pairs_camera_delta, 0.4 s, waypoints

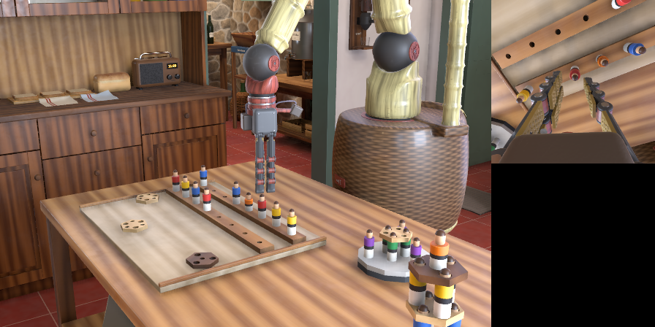R 41 42 1372, 2 96 27, -18 -26 95, 34. Base. Camera 537, -2 -96 -28

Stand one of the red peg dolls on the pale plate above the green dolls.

position x=-3 y=+1 z=+3 rotation rx=+0.3 ry=-0.1 rz=+0.3 | base forward=+0 left=+0 turn_left=+0.0
